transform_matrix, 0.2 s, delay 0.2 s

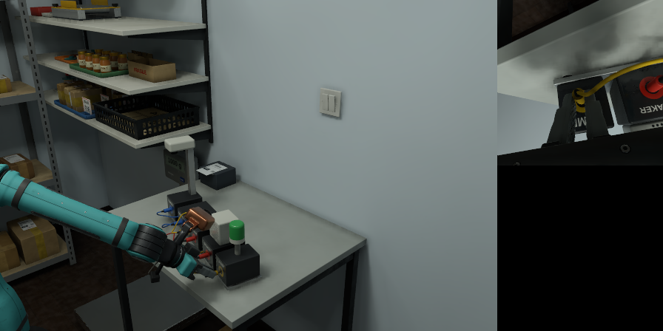R 455 -351 55, 68 -30 -67, 40 92 0, 13. Base. Camera -305 -1092 816, 73 57 -38, 61 -79 -2
matrix: -0.614 0.396 0.683 0.455 0.261 0.918 -0.298 -0.351 -0.745 -0.005 -0.667 0.055; gripper: 0.013
base: 0.000 0.000 0.000

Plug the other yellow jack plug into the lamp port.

matrix: -0.610 0.396 0.687 0.474 0.259 0.918 -0.299 -0.360 -0.749 -0.004 -0.662 0.056; gripper: 0.000
